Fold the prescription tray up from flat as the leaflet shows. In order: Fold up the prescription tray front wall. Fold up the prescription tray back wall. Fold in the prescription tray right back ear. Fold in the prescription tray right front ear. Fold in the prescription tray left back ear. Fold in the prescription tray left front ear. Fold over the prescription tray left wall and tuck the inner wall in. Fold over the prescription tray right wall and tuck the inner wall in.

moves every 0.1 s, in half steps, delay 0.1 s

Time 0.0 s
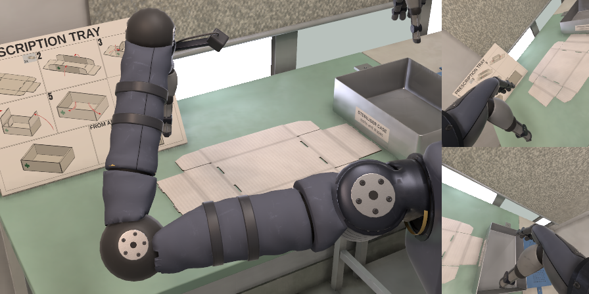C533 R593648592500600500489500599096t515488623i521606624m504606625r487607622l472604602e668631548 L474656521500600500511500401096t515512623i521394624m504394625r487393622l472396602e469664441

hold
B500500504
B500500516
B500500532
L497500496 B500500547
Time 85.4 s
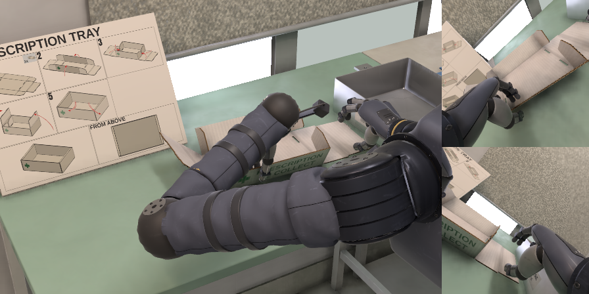C533 R568704581468574559465433565051t515514624i524580625m506580625r490540566l478539560e659662576 L517710554500600500542500409025t515473624i523433626m506432625r490460566l479461559e478678468

Lt500496500i500505500m500505500
Lt500496500i500505500m500505500
Li500505500m500505500
Lt500496500i500505500m500505500
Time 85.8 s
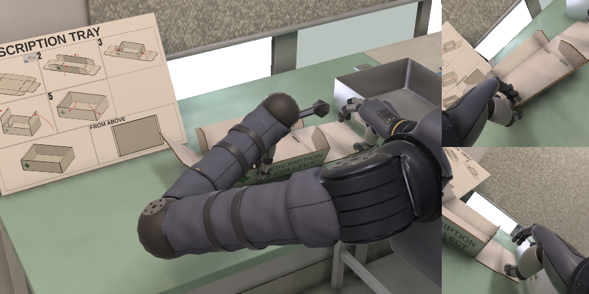C533 R568704581468574559465433565051t515514624i524580625m506580625r490540566l478539560e659662576 L517710554500600500542500409014t515468624i523440625m506439625r490460566l479461559e478678468

Lt500496500i500505500m500505500
Lt500496500i500506500m500505500
Lt500496500i500506500m500505500
Lt500497499i500503499m500502499
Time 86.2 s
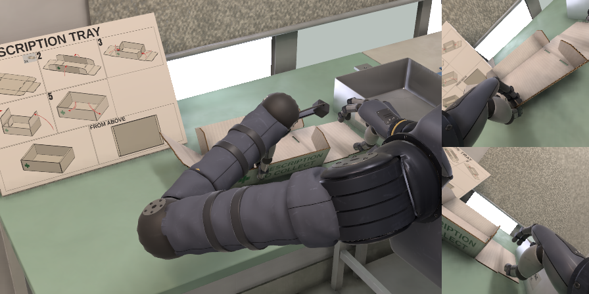C533 R568704581468574559465433565051t515514624i524580625m506580625r490540566l478539560e659662576 L517710554500600500542500409005t515465624i524445626m506445626r490460566l479461559e478678468

Lt501489496i498505497m499504497r500499498l500500499
Lt502481492i497508495m499507495r500500497l500500497
Lt502480492i497510495m499509495r500500497
Li498511496r500500497l501500497
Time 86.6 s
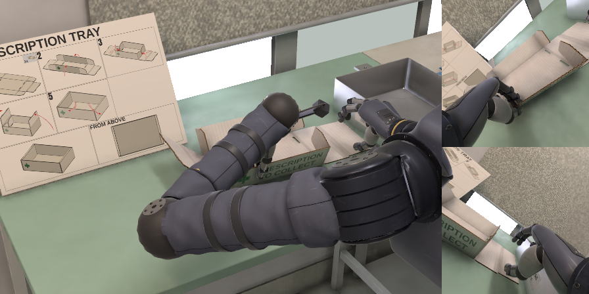C533 R568704581468574559465433565051t515514624i524580625m506580625r490540566l478539560e659662576 L517710554500600501542500409000t515462623i523446625m506446624r490460565l479461558e478678468

L498504502t502483493r500500497l501499497
L497506505r500500497
L497508507r500500497l500500498
L495512509498500500500t502482493i498509496m500507497r500499497l500500498
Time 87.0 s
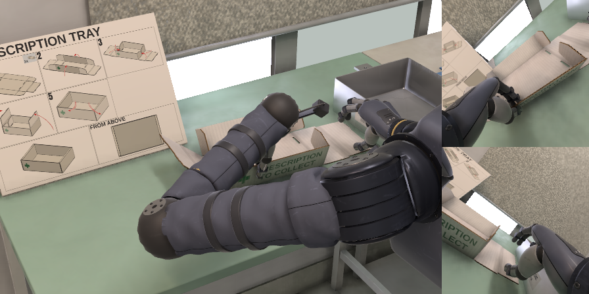C533 R568704581468574559465433565051t515514624i524580625m506580625r490540566l478539560e659662576 L516710554500600501542501409000t515461623i523448625m506448624r490460561l479460555e478678468

hold
hold
Lm499505498r500499498l500499499
hold
hold
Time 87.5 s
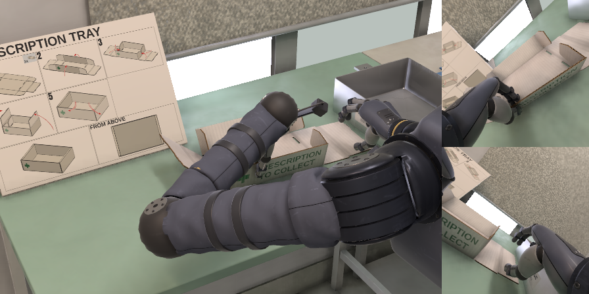C533 R568704581468574559465433565051t515514624i524580625m506580625r490540566l478539560e659662576 L516710555500600501542501409000t515462623i523449625m506449624r490459557l479460552e478678469

Lm500505497r499499499l500499499
R496502503
hold
R496502503
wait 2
L500504500
L498496500
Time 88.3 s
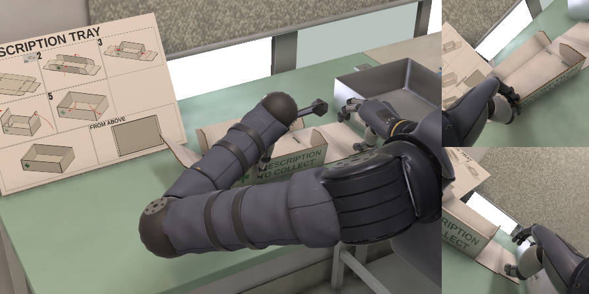C533 R568704581468574559465433565051t515514624i524580625m506580625r490540566l478539560e659663576 L516710555500600501542501409000t515462623i523449625m506449623r490458556l478458551e478678469

L490490502493500497500
L482484501489500494500e493476507
L480480499487500494500
R500502500 L480480499487500494500
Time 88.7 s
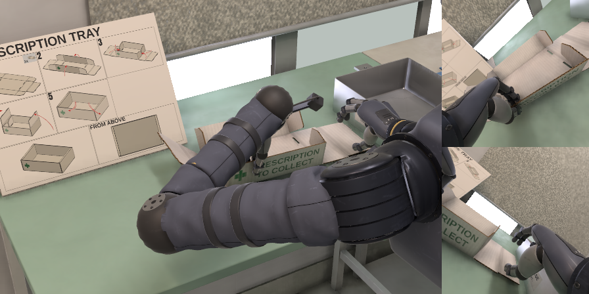C533 R567704581468574559465433565051t515514624i524580625m506580625r490540566l478539560e659663576 L514708555502600496542495409000t515461623i523448625m507447624r490458556l478458551e477676470

R499516504 L478482502485500494500
R497530507500498500500 L476482502485500494500
R497536507 L478482500487500494500
R495532509500498500500 L480482499487500494500
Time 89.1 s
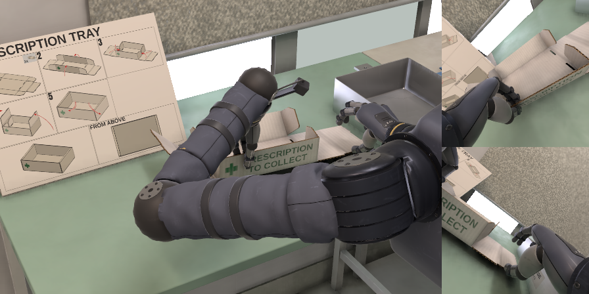C533 R567707582468574559464433565051t515514624i524580625m506580625r490540566l478539560e659664576 L509704555506599485541484410000t515461623i523448625m507447624r490458556l478458551e476671472

R493520517 L488488500491500495500
R488508526e497490505 L496496501
R485500533
R485498531 L500502498502500500500
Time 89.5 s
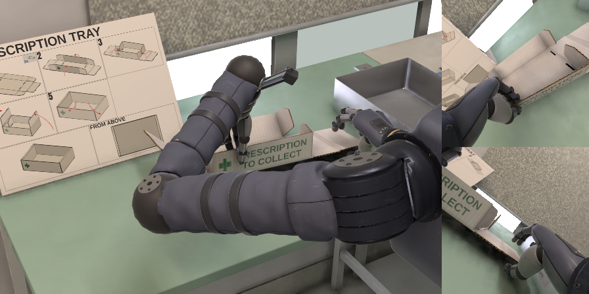C533 R565712586467574558464433565051t515514624i523580625m506580625r490540566l478539560e658665576 L507702555510597479541477411000t515461623i523448625m507447624r490458556l478458551e476669473

R491498518 L503510493509500503500
R497496507 L504518489515500508500
L506524487518500509500
L506524487517500507500
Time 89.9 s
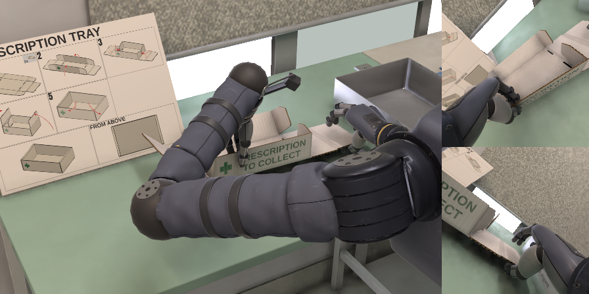C533 R563712590467574558464433565051t515513624i523580625m506580625r490540566l478539560e657664576 L507704554507599485541484410000t515461623i523448625m507447624r490458556l478458551e475671470

R500498498 L506526489517500507500
L504526489515500508500
R500496500 L503522491509500507500
R500492500t500500501 L501516496
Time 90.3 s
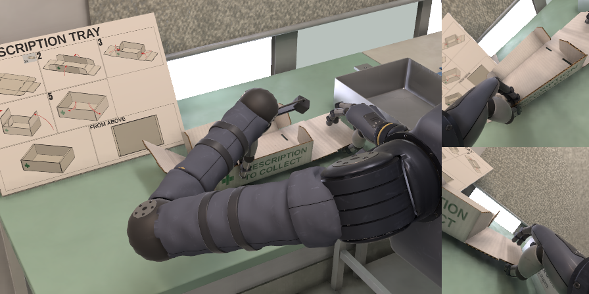C533 R563711590467574558464433565052t515513624i523580625m506580625r490540566l478539560e657664576 L508709552501600498542498409000t515461623i523448625m507447624r490458556l478458551e474675463

R493472497500496500500 L500512500500500500500
R485452494500490500500e507470507 L498510500
R476440490500488498500t500502500e502462510
R467436487500488498500e493466509
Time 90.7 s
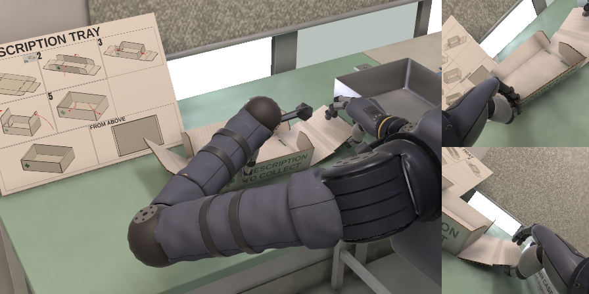C533 R562705589465574557462433563053t515511625i523580625m506580625r490540566l478539560e658660577 L508710552500600501542501409000t515461623i523448625m506448624r490458556l478458551e474676462

R459438485500486500500t500503499e485470509
R453446484500486500500e475470510
R444456479500486500500t500503500
R439464476500486500500
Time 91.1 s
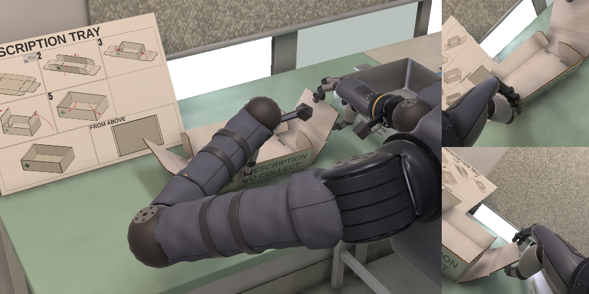C533 R554693586460574554455433559052t514513624i523580625m506580625r490540566l478539560e655654579 L509710552500600501542501409000t516461623i523448625m506448624r490458556l478458551e474676462

R439478476498484500500
R439488476498486500500t502502500e454492506
R441498477500488500500t502502500e448496503
R450504482e458502503
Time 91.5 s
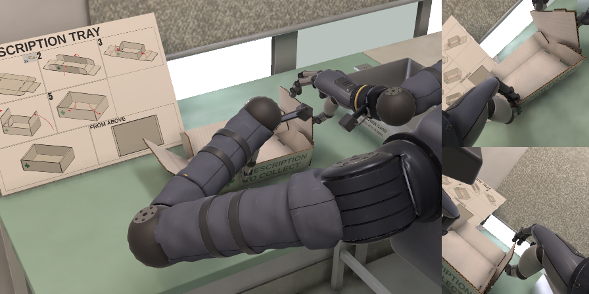C533 R541687580454574549449433554052t514513625i523580625m506580625r490540566l478539560e646652580 L509710552500600501542501409000t516461623i523448625m506448624r490458556l478458551e474676462

R493504497500504500500t503502500e490502502
R539500514500514500500e524502500 Li498510496m499505499r500499499
R563502514496518499500e536500498
R565508499493520495500
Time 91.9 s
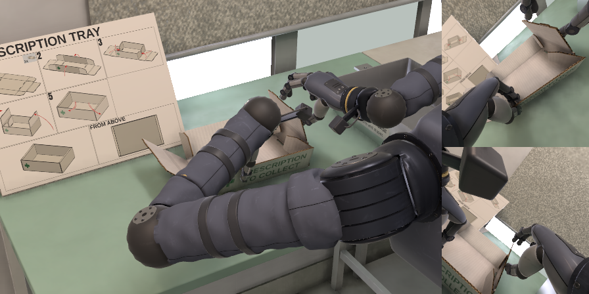C533 R539687579456574550450433555050t515515624i523580625m506580625r490540566l478539560e642652580 L508710552500600501542501409000t516461623i524448625m506448624r490458556l478458551e474676462

R560512486490522491500t502499500
R552516481486520490500
R517512495476514488500t499498500
R482508513467508485500
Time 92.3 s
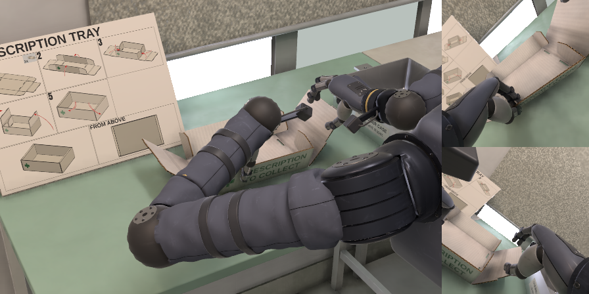C533 R552690577466580550456440566050t517515625i523580625m506580625r490540566l478539560e647653580 L508710552500600501542501409000t516461623i524448625m506448625r490457556l478458551e474676462

R461504523465504486500t498499500e474474504
R459504523465502488500
R459502523465502488500
R461504523464502488500
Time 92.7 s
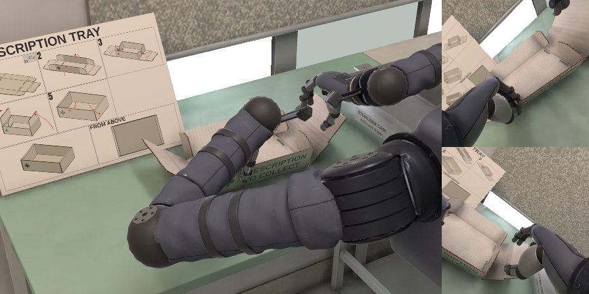C533 R547692580477593530454463580051t515514625i523580625m506580625r490540566l478539560e643649581 L508710552500600501542501409000t516462623i524448625m506448625r490457556l478458551e474676462

R461504523464502488500
R461506523465502488500
R459506523465502488500
R459506523465502488500
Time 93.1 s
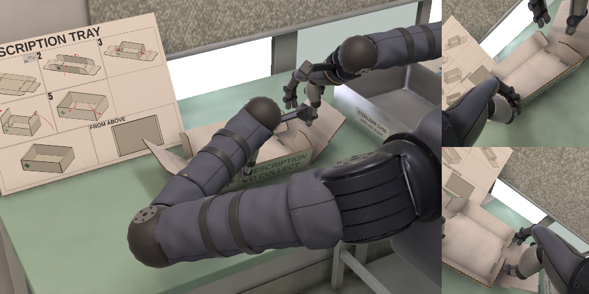C533 R539693584487599504453490588051t515514625i523580625m506580625r490540566l478539560e636647581 L508710552500600501542501409000t516462623i524448625m506448625r490457556l478458551e474676462

R461506523465504488500e448492494
R463506522468504489500e448492492
R476502514481502493500
R493502505
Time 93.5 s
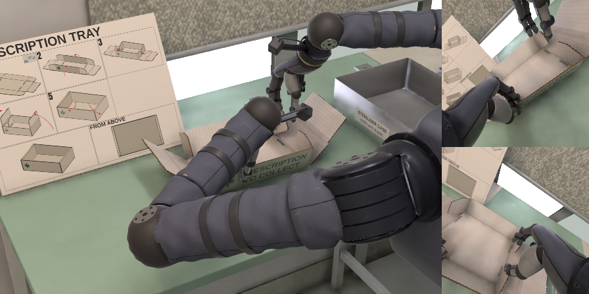C533 R531694587496598479455517588051t515514625i523580625m506580625r490540566l478539560e625646580 L508710552500600501542501409000t516462623i524448625m506448625r490457556l478458551e475676462

R502502502500500500500
hold
Ri500501500
R498500500t500494500i500509499m500503500r500500501
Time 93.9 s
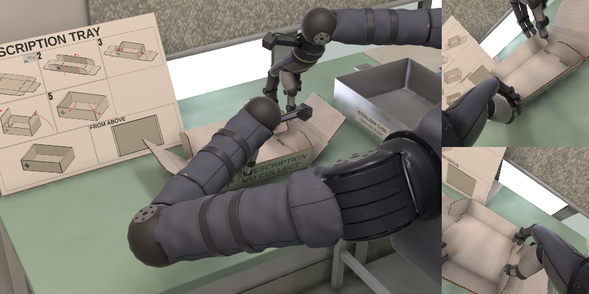C533 R530694588497597476455520587051t515514625i523580625m506580625r490540566l478539560e624646579 L508710552500600501542501409000t516462623i524448625m506448625r490457556l478458551e475676462

Rt499478499i500525495m500517498r500500512l501499505
Rt500462491i498537489m499531494r497523541l499507530
Rt499460484i497535486m498538488r494565546l494541545
Rt500471483i498526486m498533485r496582526l489578524
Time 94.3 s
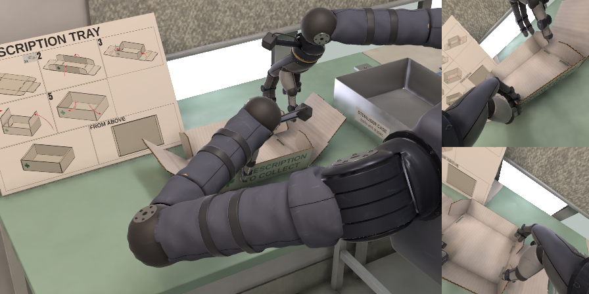C533 R530694588497597476456520587093t515493624i523604621m506597623r490541583l480537569e624646579 L508710552500600501542501409000t516462623i524448625m506448625r490457556l478458551e475676462

Rt499487489r500562501l491577494
Rt501495496m500509494r503527492l495545480
Rt501499498m500503498r502514492l501515487
R494504503l501505494
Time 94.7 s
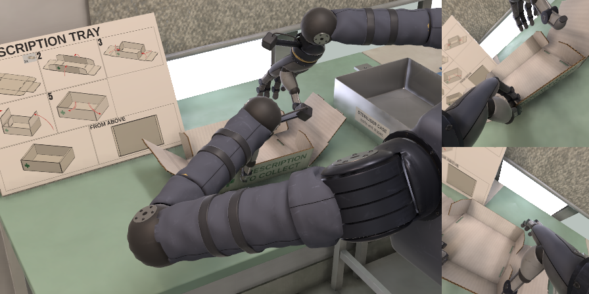C533 R530694588497597476455520587096t514464607i521629607m504629609r487622610l468620589e624646579 L508710552500600501542501409000t516462623i524448625m506448625r490457556l478458551e475676462

R466516514500498500500
R439530522500496500500
R446544517 Li497511495
R471552509
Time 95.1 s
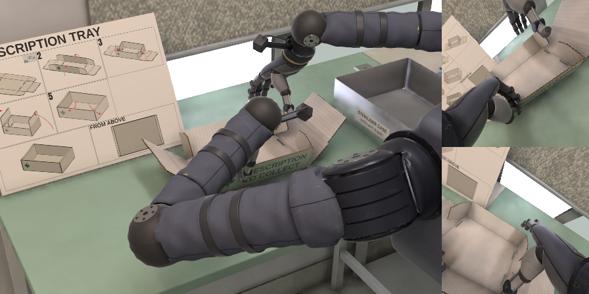C533 R523697590497597476454520587096t515464606i521630607m504630608r487631604l469625583e617648578 L508710552500600501542501409000t516462623i524448625m506448625r490457556l478458551e475676462

R490552502
R500544498
R506524487
R511506478
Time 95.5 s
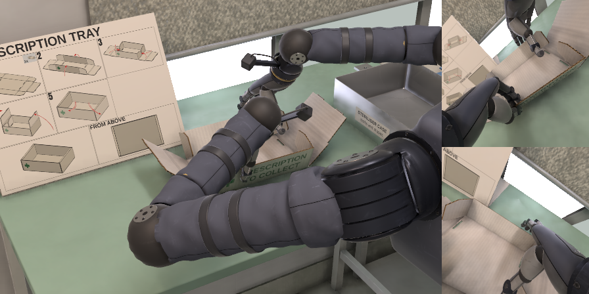C533 R520706591497597476454521586096t515464606i521630607m504630608r487631604l469625583e614653576 L508710552500600501542501409000t516462624i524448625m506448624r490457556l478458551e475676462

R514494473e515492508 L498508502
R513492471e517488507 L495508507
R513494471 L493508509
R512496476500500500500i499498502 L494508511
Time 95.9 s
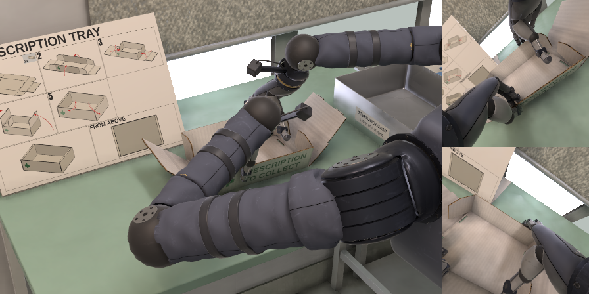C533 R523707586497597476454520587096t515464606i522632606m504630608r487631604l469625583e617652577 L508710552500600501542501409000t516462624i524449625m506449624r490457556l478458551e475676462

R507506483509500505500i499497502
R501518492518502509500 L497510505
R497522496522504511500i500497502
R498520498522504511500t500502503m500497503r500497503l501498503 Lt501486495i497507497m500502499
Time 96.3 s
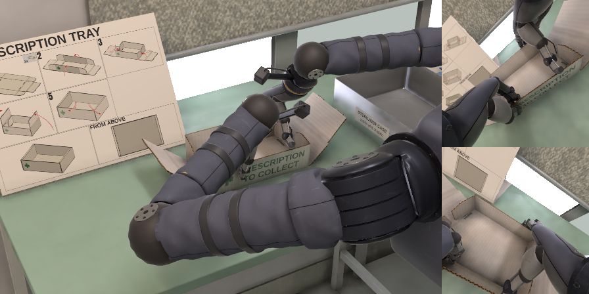C533 R524708582493598483454511588096t515464606i521631606m504631608r487631604l469625583e620653578 L508710553500600501542501409000t515462623i524449625m506449624r490457556l478458551e475676463

R498514500513502506500t500504504i500497502m500498501r500494506l502495506 L498506502t500495499i499503499m500501500
R497514507t500507506i500497503 L496502503t500501500i500499500m500499500
Rt499508507i500496503m500499500r500499501 L497500505t500502500i501498500m500498500
Rt499509507r500497501 Lt500503500i501497500m500497500
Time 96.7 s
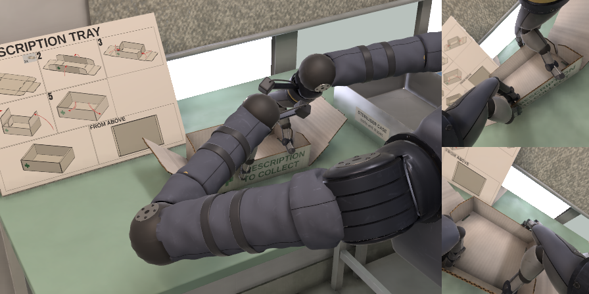C533 R524708582488599492455502589096t516463605i521628608m504628609r488627608l471621588e621654578 L508710553500600501542501409000t515462624i524447625m506448625r490457556l478458551e475676463

Rt499510508i500497502m500498501r500497501l500499501 Lt500503500m500497500
Rt500510508i500497502r500498501 L498500500t500502500
Rt500508506i500498501m500499500r500500501 Lt500499500
Rt500505504i500500499m500501500r500501500 L498500502t500501500i500495500m500495500r500500501l500500501
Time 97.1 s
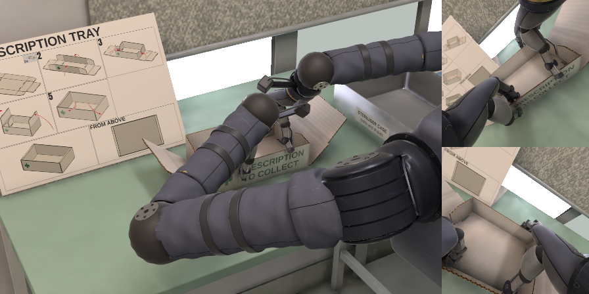C533 R524708582489599491455503589096t515464606i521626610m504627610r487625609l471620590e621654578 L508710553500600500542500409006t515465624i525445625m506445625r490457556l478458551e475676463

Rr500499500 L498498502t500503500i499494500m500494500r500502504l500501504
Rr500498501 L498490500r500501504l500501503
Ri500499501r500499501 L493472495t500505500i499494500m500494500r500502506l501502505
Rr501500500 L487456492t500505500i500495500r500501505l500500503
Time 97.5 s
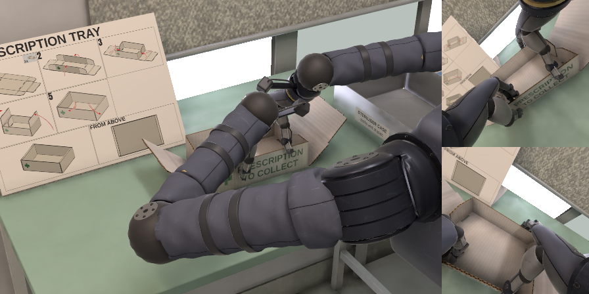C533 R524708582489599491455503589096t516464607i521626609m504628610r487625609l471620590e620654578 L507709553500600500542500409014t515468624i524439625m506439625r490459559l478459554e475676463

Rr500499500 L476452488502506500500t500505500i500495500m500495500r500501505l500500503e481468483
Rt499504503r500499501 L463456484502512500500t500505501i500496501m500496501r500500502l500500502
R498512502r500499500 L440466480504520501500t500504501i500496501m500496501r500500502
L421474479508530501500t500505500i500496500m500496500
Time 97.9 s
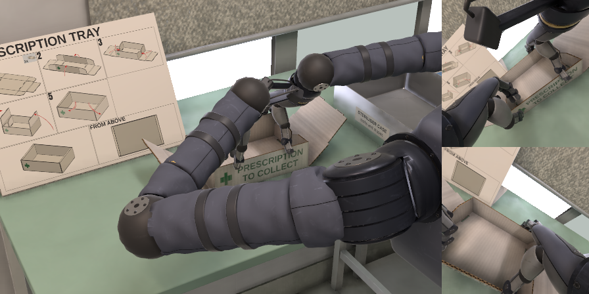C533 R524708582488599492455502589096t516464607i521626609m504628610r488626609l471620590e620654578 L503699550500600501538501407025t515473624i524433625m506433625r490460565l478460558e471670459

Rr500499501 L411478478510534500500t500503500l501500501
Rt499503502r500500501 L411480476510534500500i500498500m500498500
L411480476510534500500t500502500i500497500m500497500
Rr500498501 L411480478511534502500t500504500i500496500m500496500l500501501
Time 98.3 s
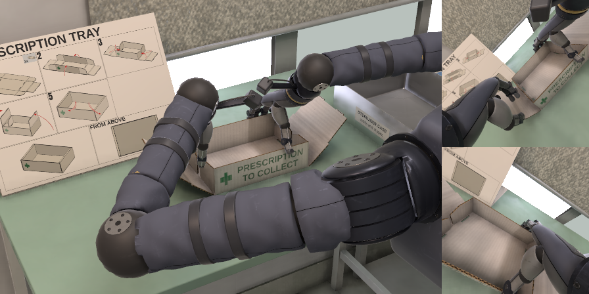C533 R524708582488599492455502589096t515464607i521626609m504628610r487626609l471620590e620654578 L485694545500600508515508401034t515478624i524429625m506429625r490460566l479460559e466664442

Rr500497501 L409480479511534502500
L415482480508532501500
Ri501498501r500499501 L447490487506520501500
L483498497502508502500
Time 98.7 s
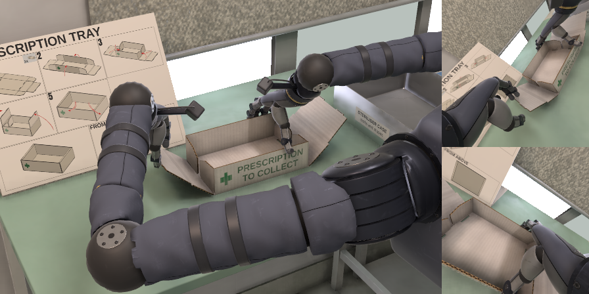C533 R524708582488599492455502589096t515464607i521626609m504628610r487625609l471620590e620654578 L466689540502599515490515402041t515481624i524425626m506425625r490460566l478461560e465660432

hold
Rt500503502i500499501r500498501
hold
hold
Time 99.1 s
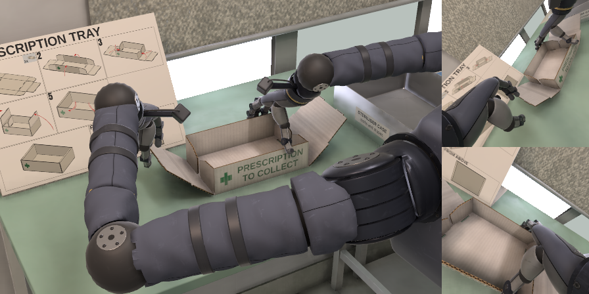C533 R524708582488599492455502589096t515464606i521626610m504628610r487625610l471620590e620654578 L464688540502599516487516402041t515482624i524425626m506425625r490460566l478461560e465660432

L498504502
Rr501499500
L498504502
hold
Rr500501500 L498502502
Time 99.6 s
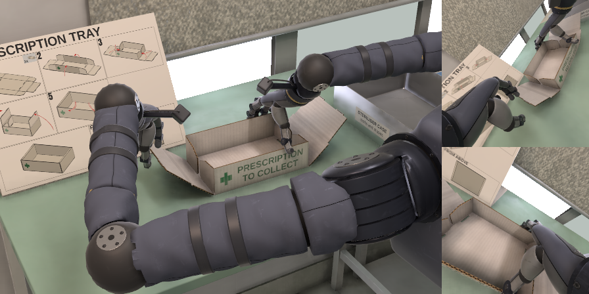C533 R524708582488599492455502589096t515463606i521626610m504628610r488625610l471620590e620654578 L464689540502599516487516402041t515482624i524425626m506425625r490460566l478461560e465660432

hold
L488518498504504497500
Rr500498501 L470544489513512496500
L464562488518516497500
L477564496514518498500
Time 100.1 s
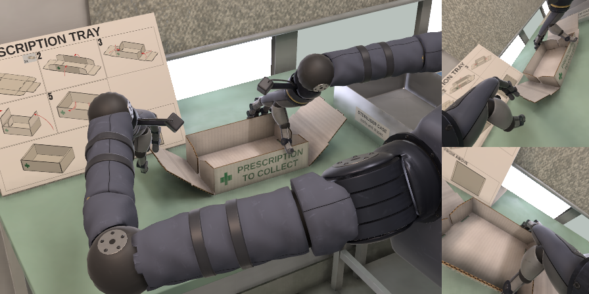C533 R524708582488599492455502589096t516463606i521626610m504628610r488625610l471620590e620654578 L462693539504598520483520404042t515482624i524425626m506425625r490460566l478461560e466662430

L497548507508524499500m500499500e506522511
L513526516504530499500
L520506521502534500500t500501500i500499500
L526496522500538500500
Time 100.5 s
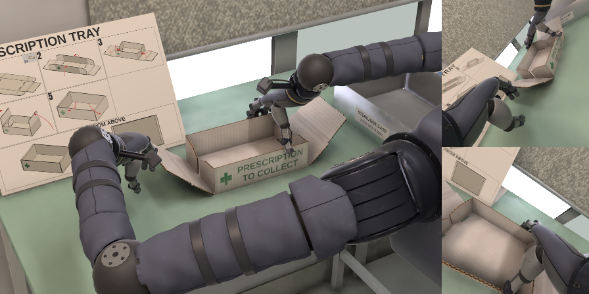C533 R524708582488599492455502589096t515463606i521626610m504628610r487625610l471620590e620654578 L460703540509596526467528410042t515482624i524425625m506424625r490460566l478461560e467667431

L530484523498536500500t500502500i500497500m500498500
L537468528498534500500
L546462533498534500500t500503500i500496500m500497500
L551464536498534502500
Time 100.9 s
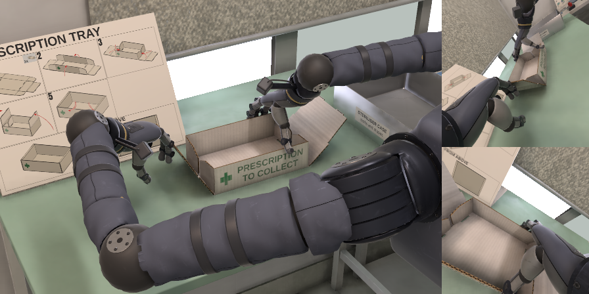C533 R524708582488599492455502589096t515463606i521626610m504628610r487625610l471620590e620654578 L467699545516596523444528422045t514483624i524423625m506423625r490460566l478461560e468669443

L551474538496534503500t501502500i500496500m500498500
L553486538496532503500i500498500
L551498538498530502500t500502500m501497500
L549508536498530502500t500502500e516492562
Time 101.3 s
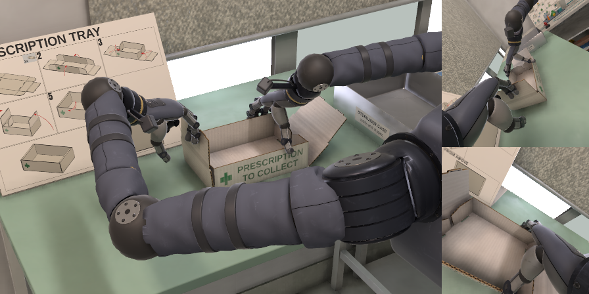C533 R524708582488599492455502589096t515463606i521626610m504628610r487625610l471620590e620654578 L479693552519597516426525438050t515486624i524419625m506421625r490460566l478461560e470667458

L544520531498526500500m501496500
L537530528498522502500
L532538523497516505500t500499500i500499500m500501500
L525540518497508507500
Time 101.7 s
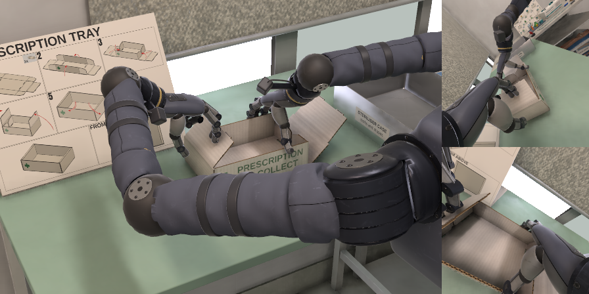C533 R524708582488599492455502589096t515463606i521626610m504628610r487625610l471620590e620654578 L487696558521597512416524452052t515487624i523422625m507418625r490460566l478461560e474667470

L518540511494504511500t500498500i501500500m499500500
L512538508491500520500t500491499i500504500m499503500r500500499l501500499
L507534507486500527500t501482497i500508499m499507499r500500497l501500497
L503528504485500531500t502471493i499515498m500514497
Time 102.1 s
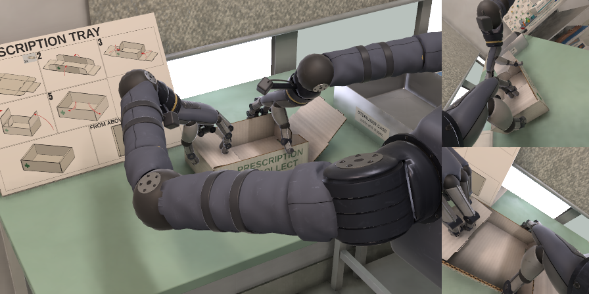C533 R524708582488599492455502589096t515463606i521626610m504628610r487625610l471620590e620654578 L492704561513599506411514456048t515484624i524423625m506420625r490460566l479461560e476668474

L503524504483500533500t502480496i499511499m500510498r500500497l501500497
L505522505484500535500t501484497i499511498m500507499r500500497l501499497
L509522507483500533500t501492499i499505499m500500501
L509520507483500533500t500496500i500499500m500497501r500500497l500500498
